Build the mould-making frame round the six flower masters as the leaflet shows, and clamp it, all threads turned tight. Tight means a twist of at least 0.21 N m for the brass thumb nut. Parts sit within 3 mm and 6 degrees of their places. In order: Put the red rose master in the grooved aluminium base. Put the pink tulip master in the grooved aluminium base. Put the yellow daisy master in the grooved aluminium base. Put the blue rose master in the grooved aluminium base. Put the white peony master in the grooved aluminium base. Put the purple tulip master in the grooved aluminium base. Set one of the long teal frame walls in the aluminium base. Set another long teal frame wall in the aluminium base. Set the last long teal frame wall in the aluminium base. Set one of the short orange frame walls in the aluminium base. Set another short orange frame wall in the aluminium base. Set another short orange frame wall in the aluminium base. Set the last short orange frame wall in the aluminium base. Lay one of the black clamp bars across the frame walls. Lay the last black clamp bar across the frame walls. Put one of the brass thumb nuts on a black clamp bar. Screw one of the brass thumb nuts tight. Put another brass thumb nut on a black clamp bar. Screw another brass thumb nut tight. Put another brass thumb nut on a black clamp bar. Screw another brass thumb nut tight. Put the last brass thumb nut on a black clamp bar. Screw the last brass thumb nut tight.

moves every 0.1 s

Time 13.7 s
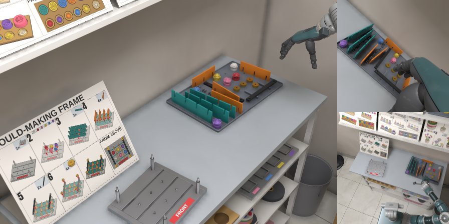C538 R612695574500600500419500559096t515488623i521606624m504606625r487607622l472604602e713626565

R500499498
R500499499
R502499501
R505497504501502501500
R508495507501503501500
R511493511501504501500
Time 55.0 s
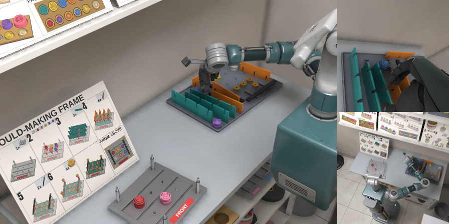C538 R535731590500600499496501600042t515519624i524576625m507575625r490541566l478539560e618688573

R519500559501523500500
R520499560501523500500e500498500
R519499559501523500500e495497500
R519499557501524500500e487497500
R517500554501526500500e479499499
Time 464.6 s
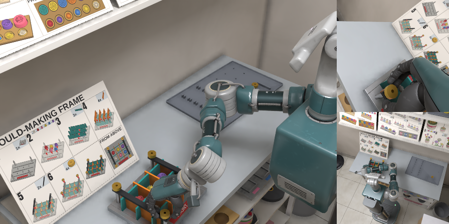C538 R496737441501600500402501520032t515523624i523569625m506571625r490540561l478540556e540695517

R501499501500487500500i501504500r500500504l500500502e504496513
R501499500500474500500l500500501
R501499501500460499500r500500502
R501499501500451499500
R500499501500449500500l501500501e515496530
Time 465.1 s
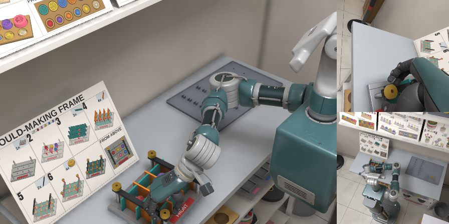C538 R497737441502600501405502469038t515520624i524573625m507573625r490540566l478540559e544694528

R500500500499451500500e511490522
R500500499499453500500l500499501
R500499500499455500500e503494506
R500499499499456499500
R499499500499455499500
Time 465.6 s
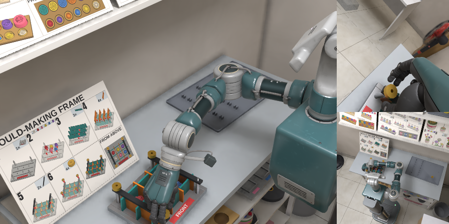C538 R496737442500600502458502409038t515520624i524573625m507573625r490540566l478539560e547690533

R500500499499453499500l501500500
R500500499499449499500e485501471
R501500498500447500500t500501500i500499500m500499500
R500499498500453500500t500503500i499499500
R501500498500463500500t501511498i499495499m500495499r500500498l500501498
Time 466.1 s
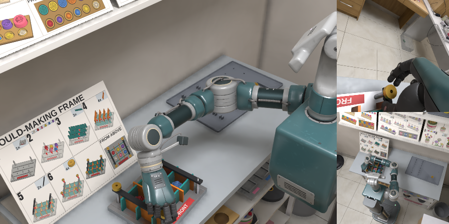C538 R496737441500600500542500409036t515521624i524573625m507573625r490540566l479539560e540693518

R501500500500478500500t500501500i500500501m499500500r500500499l500501500
R501500501500491500500t501508499i500496500m500496499r500500499l500500499
Rt500496501i500501501m500501501r500500501l500499501
hold
Rt500496501i500498500m500500501
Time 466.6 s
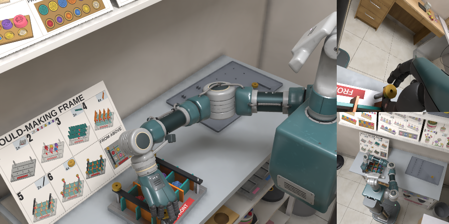C538 R496737442500600500559500419032t515524624i523571626m506571625r490540566l479539559e538693512

Ri500492500m500493500
Rt500501500i500496500m500494500
Rt500512498i500496499m500496499r500500499l500501499
Rt502525493i499491497m499492496r500500497l501501498
Rt504535486i498484494m499486493l501500497
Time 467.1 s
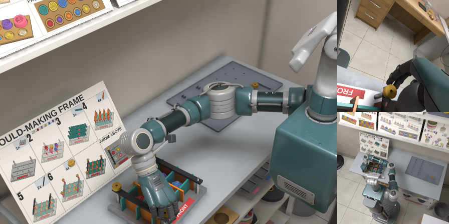C538 R496737442500600500559500419021t515529624i524565625m506565625r490540565l479539559e538693512

R501499499500501500500t504535484i498482493m499485492r500500497l501500497
R502499499501511500500t504535485i497481493m500484493r500500497e503496511
R502500498501525500500i497481493r500500497l501501498
R502500499501539501500r500500497l500500498
R502500499500548501500t505535484l500500498e516494540
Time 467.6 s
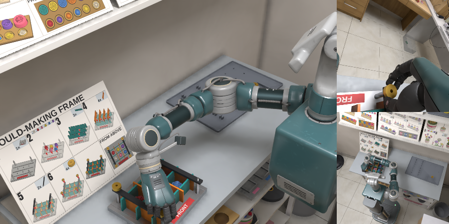C538 R496737442501600502531502405018t514530624i525563625m506563624r490540560l479540555e541692520

R502500499500550501500r500501497l500500498
R502500499499548501500
R502500499499545501500
R502500499499543500500t508536484r500501499l500501499
R502500498500543500500
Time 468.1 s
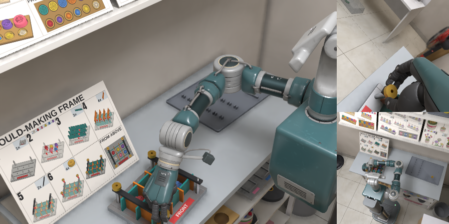C538 R496737442501600501450501413018t512530624i525563625m506564624r490541557l479540552e547682533

R501500498500546500500
R501499498500550500500t510535484r499501499l500501499
R501499498501553500500
R501499498501554501500
R501499498501548501500
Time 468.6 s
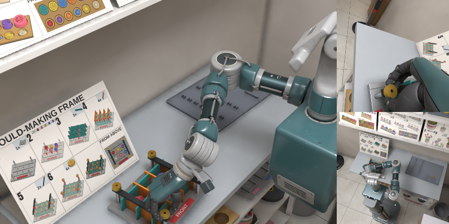C538 R496737441502600500402502482018t513530624i525563625m506564624r490542556l478542551e542676525

R501499498501540501500t508531487i496485494m499486494r500501500
R501498498501525500500t503513496i498493498m500494498
R501498498501511500500t500499500i501500500m501500500r500499500
Rt500499500i501500500m501501500r500499500
Rt501499500i500501500m500501500
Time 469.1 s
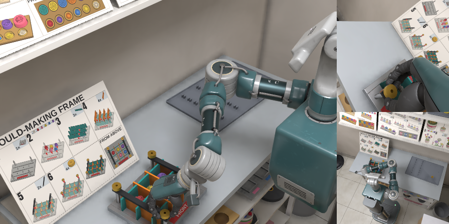C538 R496737441501600499402501521022t513528624i526565625m507566625r490542556l478542551e539677517

Rt501498500i500502500m500501500
Rt500496500i500504500m500503500e505566502
Rm500503499
Ri500501500m500502499
hold
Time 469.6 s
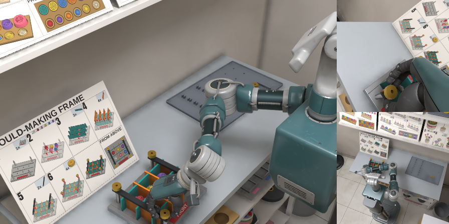C538 R496736441501600500402501521030t513525624i525569625m506570624r490542556l478542551e540694517

R501501500500499500500t501497500i499502500m500502500r500500503l500499504
R501500500500490500500t501495500i499505500m500503501r500499504l500499503
R501499500500477500500t502496500r500499507l501498506
R501499501500463499500i499503500l501499503
R501500501500453499500r500500504l500500503
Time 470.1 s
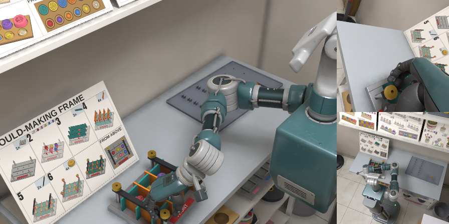C538 R496737441502600500400502491038t515520624i524573625m507573625r490541563l478539557e542693523

R501500501500449500500r500500502l500500502
R500500500499449500500r500500502e512494523
R500500500499452500500e507478517
R500499500499455500500t500500501l501500501e502476508
R500499500499456500500
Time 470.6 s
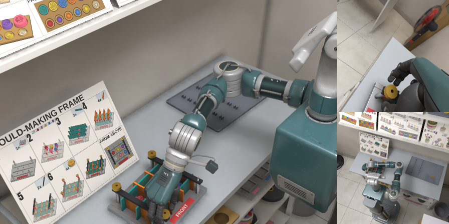C538 R497737442501600502442502418038t515520624i524574625m506573625r490541566l478539559e547687534

R499499499499456499500
R500500499499455499500
R500500499500452499500
R501500499500449499500t500502500i500499500m500499500e483500465
R500500498500453500500t500504499
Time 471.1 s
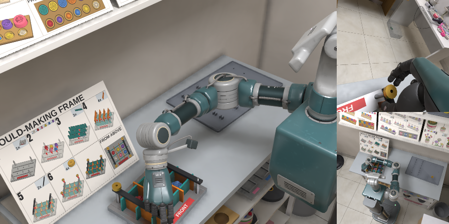C538 R496737442501600501521501402038t515521625i524574625m506573625r490541566l479539559e542692523

R500499499500461500500t500502500i500500501e486494465
R501499499500475500500t500503500i500499500m500499500
R501499500500489500500t500499500i500498500
Rt500499500m500499500
hold
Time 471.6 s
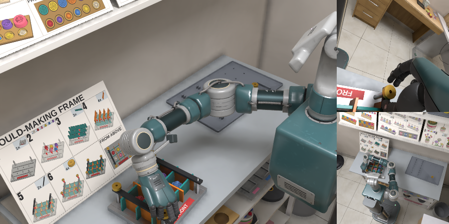C538 R496736441500600501556500417034t515523624i524572626m506572625r490541566l479539559e538691513

Rt500501500i500499500m500499500
Rt500507500i500493500m500494500
Rt500511500i500489500m500489500
Rt500507499i500496499m500497499
Rt502518494i499493497m499494497r500500497l500500498
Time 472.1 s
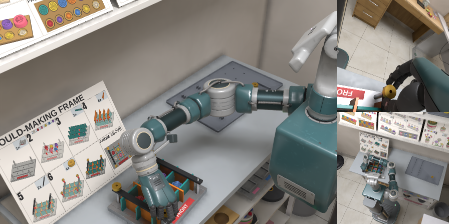C538 R496736441500600501556501417022t515527625i524565626m506565626r490541566l479539559e538691513

Rt504531487i498486495m499488494
Rt505536483i497482493m499485493r500500497l501500497
R502500499500509500500t505534484r500500497
R503501499500522500500t505535484i497480493m500484493l501500498e507499522
R503501500500536501500r500500497l500500498
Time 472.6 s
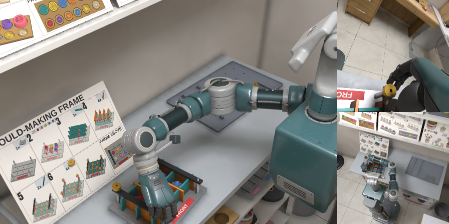C538 R496737442500600501544501410018t514530624i524565625m505563623r490540562l479540556e539691517

R503501500500547501500m500486494l500500498
R503501500500550501500t507536483r500501497l500500498
R503501500499547500500e513478528
R502501499499544500500r500501498l500501498e509474520
R503501499500542500500
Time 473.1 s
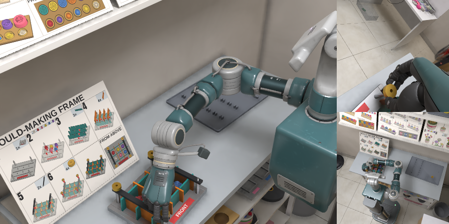C538 R496737442501600501466502406018t512531624i524564625m506563624r490541558l479540553e546682532

R503501498500542501500r500501498
R503501498500544501500
R502500498500548501500t509535484r499501499l500501499
R502500497500552500500
R502500497500554501500
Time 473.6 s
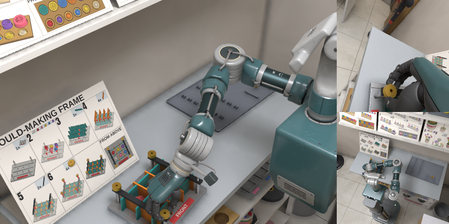C538 R496737442502600501408502460018t513531624i524565625m506563624r490542556l478541551e544672529

R501500497500550501500
R501500497500542501500
R501500497500529501500t505519494i498490497m500492497
R501500498501514500500t500501500i500500501m500499500
Rt500499500i500501500m500501500
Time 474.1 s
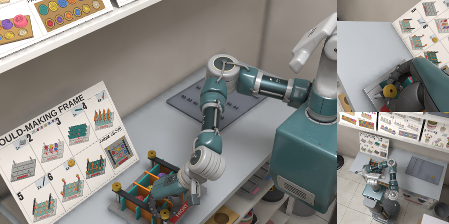C538 R496737442501600500402501521020t512530624i524565625m506564625r489542556l478542551e539673516

R501500498t500499500i500502500m500501500
Rt501499499i500502499m500501499
Rt501498500i500503500m500502500e504573506
Rt502495500i500504500m500505500r500500503l500499503e504581505
Rt502495500i499502500m501505500r500499504
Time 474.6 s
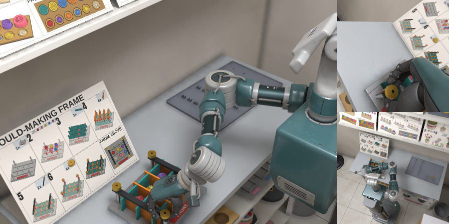C538 R497737441502600500402502520028t513526624i525569625m506569625r490542557l478541552e539690517

R501500501500494501500t502493500i499504500m501508500r501497504l501497504
R501499500500481500500t501496501m501504501r500499505l501499504
R501499501500467500500i500503500m500501501r500499505l501499504
R500500502500456499500r500501503l500501503e515495535
R501500501500449499500r500500502l500500502
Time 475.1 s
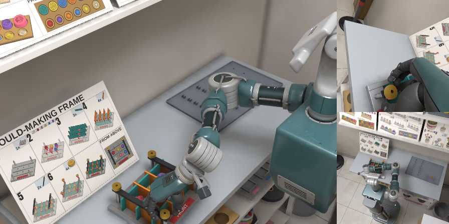C538 R496737441502600501402502479039t515520625i524574625m506575626r490540564l479539558e543692526

R501500500499448500500r500500502
R501499500498449500500e510493519
R500499500499452500500
R499499500499454500500e500499500
R500500499499455499500
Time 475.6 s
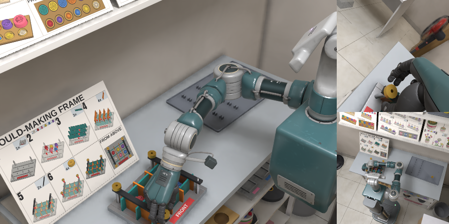C538 R497737442501600502453502412039t515520625i524574625m506574626r490540566l478539559e547690533

R499499499499454499500
R500500499499451499500e487508474
R500500499500448499500t500502500i500499500m500498500e483499465
R500500499500452500500t501504499m500498499
R501499498500461500500t500502500m500499500
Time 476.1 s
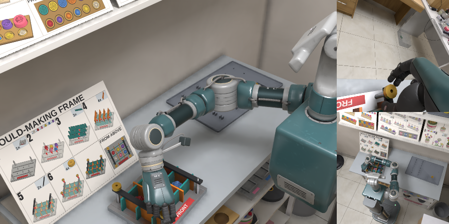C538 R496737442501600501536501407036t515522625i524573625m506573625r490540566l478539559e540693519

R501499499500475500500t500504500i500499500m500498500e492496477
R501499500500489500500t501509498i500496499m500496499r500500498l501500499
R501500501t500499500i500499500m500499500r500500499l501500500
Rr500500501
Rt500497501m500500501r500500501l500500501
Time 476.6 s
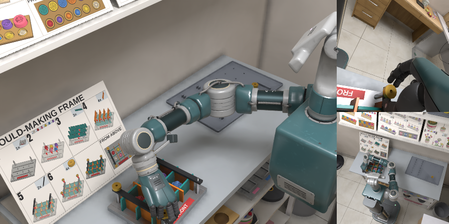C538 R496737442500600501556500417032t515524624i524571625m506571625r490540566l479539559e538692513

Rt500506500i500494500m500494500
Rt500511500i500489500m500489500
Rt500505500i500490500m500495500
Rt500499500i500498500
Rt501512496i499496498m500495497r500500499l500500499
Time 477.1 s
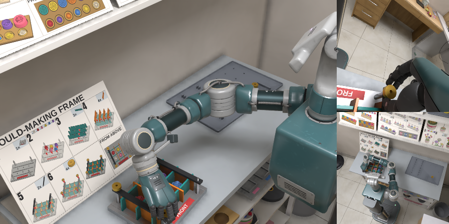C538 R496737441500600501556501417023t515527625i524565626m506565626r490540566l479539560e538692513

Rt503527490i498490496m499488494r500500497l500500497
Rt504538483i497483493m499482491l501500497
Rt505537482i497482493r500500497
R502500499500510500500t505537483i497482493m500482492r500500497l501501498
R502500499500524500500l501500498
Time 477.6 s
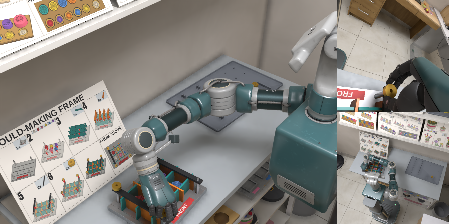C538 R496737442501600501548501412018t515530624i524564625m507563625r490540562l479540556e539692515

R502501499500538501500m499482492r500500497l500500498
R502501500500548501500t505536483i497483494m498483492l500500498e517492541
R502501500500551501500t504535484r500501497l500500498e516477538
R502501499500547501500
R502501499500543501500t504534485i498483494m500484493r500501498l500501498
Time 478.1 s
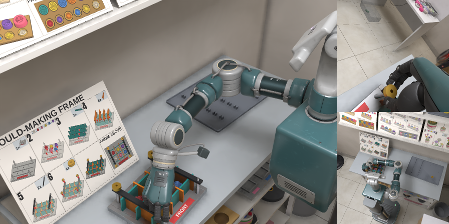C538 R496737442501600501470502405018t514530624i523564625m506563625r490541558l479540553e545685531

R502501499499542500500
R502501498500542500500
R502500498500542501500t506533486i497485495r499501499l500501499
R501500498500540501500t508532486
R501500499500536501500t509531487i497486495r500501499
